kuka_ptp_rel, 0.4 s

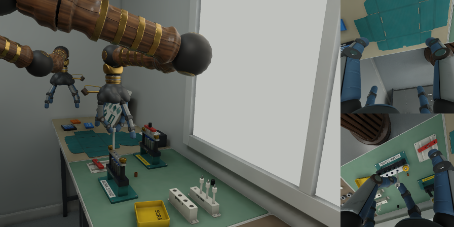R joints 47 75 -98 120 73 -91 88, 564 -146 238, 0 -1 -100, 97 -24 0, 9, tips 0 -14 177, 116 0 177, 0 14 178, -116 0 177. L joints -12 65 63 64 -55 -100 47, 823 447 239, 0 0 -100, 0 -100 0, 195, tips 0 110 179, 110 0 179, 0 -110 179, -110 0 179. Torso joints 535. Camera -232 -817 520, 87 46 -20, 47 -88 4

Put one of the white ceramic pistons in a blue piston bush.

R: PTP_REL {A1 0.03, A2 -0.55, A3 -0.62, A4 -0.34, A5 -0.77, A6 0.34, A7 -0.20}
R: GRIP(0.0)
L: PTP_REL {A1 0.01, A2 0.01, A3 0.00, A4 -0.05, A5 -0.01, A6 0.01, A7 0.03}
